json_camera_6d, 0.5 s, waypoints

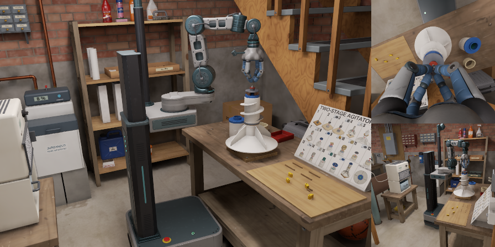R 345 -231 1640, 5 95 31, 66 -26 70, 12, tips 0 -16 158, 15 0 158, 0 15 158, -17 0 157. Base. Camera 712, -5 -95 -31
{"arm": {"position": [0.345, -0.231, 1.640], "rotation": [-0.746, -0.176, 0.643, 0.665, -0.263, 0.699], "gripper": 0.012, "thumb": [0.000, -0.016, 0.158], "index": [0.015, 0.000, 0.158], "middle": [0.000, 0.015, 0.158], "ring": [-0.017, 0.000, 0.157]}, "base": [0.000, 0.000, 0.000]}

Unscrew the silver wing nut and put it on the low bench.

{"arm": {"position": [0.342, -0.235, 1.642], "rotation": [-0.746, -0.176, 0.642, 0.664, -0.264, 0.700], "gripper": 0.000, "thumb": [0.000, -0.003, 0.151], "index": [-0.004, 0.000, 0.147], "middle": [0.000, -0.004, 0.147], "ring": [0.001, 0.000, 0.148]}, "base": [0.000, 0.000, 0.001]}
